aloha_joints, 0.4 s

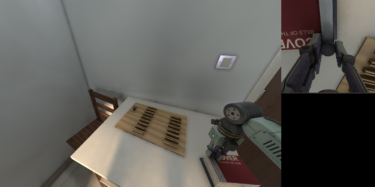R joints 99 96 -74 118 103 -101 -163, 543 -263 95, 0 0 -100, -7 100 0, 23. Torso joints 617. Base. Camera 245 18 551, 85 17 -50, 20 -98 0
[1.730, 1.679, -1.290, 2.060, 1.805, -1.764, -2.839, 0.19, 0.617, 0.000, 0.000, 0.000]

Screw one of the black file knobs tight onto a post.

[1.732, 1.670, -1.300, 2.066, 1.792, -1.758, -2.837, 0.00, 0.617, 0.000, 0.000, 0.000]
